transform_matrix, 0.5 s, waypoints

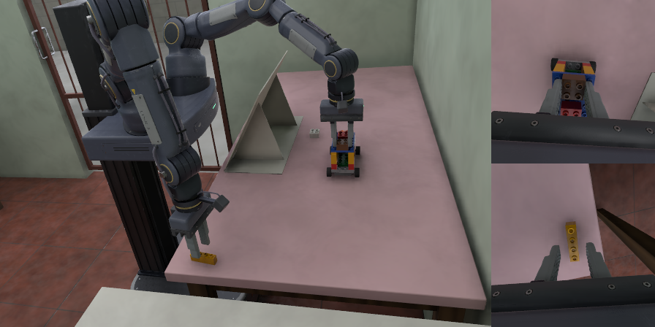R 286 -460 786, 0 0 -100, -16 -99 0, 36. L 594 -77 856, 0 0 -100, -100 1 0, 31. Base. Camera 649 -1120 1417, -27 82 -50, 96 24 -14
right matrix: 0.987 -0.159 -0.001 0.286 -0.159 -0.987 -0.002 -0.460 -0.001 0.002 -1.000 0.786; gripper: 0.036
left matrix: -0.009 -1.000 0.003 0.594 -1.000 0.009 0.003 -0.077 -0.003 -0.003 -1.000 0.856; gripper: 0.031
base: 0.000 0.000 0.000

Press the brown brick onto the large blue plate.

right matrix: 0.990 -0.142 -0.002 0.287 -0.142 -0.990 -0.001 -0.459 -0.002 0.001 -1.000 0.766
left matrix: -0.010 -1.000 0.001 0.595 -1.000 0.010 0.006 -0.078 -0.006 0.000 -1.000 0.856; gripper: 0.000
